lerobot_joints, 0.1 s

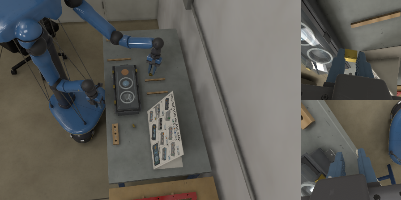R joints 5 -3 130 0 -115 82, 418 -249 103, 21 -3 -98, -98 -5 -21, 26. L joints -5 49 64 22 -111 101, 677 82 200, -2 -35 -94, 100 -5 0, 23. Torso joints 680. Base. Camera 934 -941 1587, -12 50 -86, 95 32 6
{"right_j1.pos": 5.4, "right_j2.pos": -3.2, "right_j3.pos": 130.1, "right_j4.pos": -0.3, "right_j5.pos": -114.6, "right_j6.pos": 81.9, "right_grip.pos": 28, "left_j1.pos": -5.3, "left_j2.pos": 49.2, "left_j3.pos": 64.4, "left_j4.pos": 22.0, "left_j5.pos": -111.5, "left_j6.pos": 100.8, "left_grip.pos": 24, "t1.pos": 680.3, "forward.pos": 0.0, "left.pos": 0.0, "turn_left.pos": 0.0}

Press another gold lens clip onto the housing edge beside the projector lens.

{"right_j1.pos": 7.6, "right_j2.pos": 4.6, "right_j3.pos": 119.5, "right_j4.pos": -1.5, "right_j5.pos": -114.1, "right_j6.pos": 87.4, "right_grip.pos": 41, "left_j1.pos": -6.3, "left_j2.pos": 49.4, "left_j3.pos": 62.7, "left_j4.pos": 22.1, "left_j5.pos": -112.9, "left_j6.pos": 92.8, "left_grip.pos": 0, "t1.pos": 680.3, "forward.pos": 0.1, "left.pos": 0.0, "turn_left.pos": 0.0}
